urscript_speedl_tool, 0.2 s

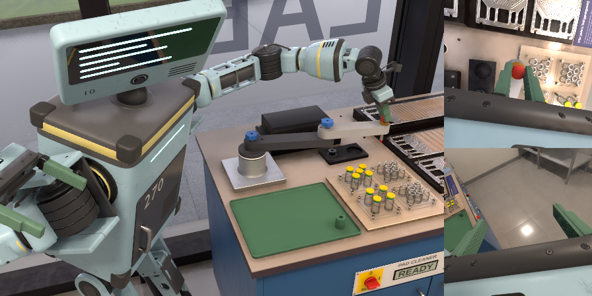R -276 411 523, 88 42 -22, -23 -4 -97, 110. L 488 666 1230, 38 92 6, 17 -1 -99, 20. Base. Camera 860, -3 52 85, 100 5 0

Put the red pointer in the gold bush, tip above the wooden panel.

speedl(in_tool([0.000, 0.000, 0.000, 0.00, 0.00, 0.00]), a=5) # right
rq_move(0) # right
speedl(in_tool([-0.031, 0.178, -0.010, -0.11, 0.00, 0.28]), a=5) # left
rq_move(255) # left
set_base([0.000, 0.000, 0.00])
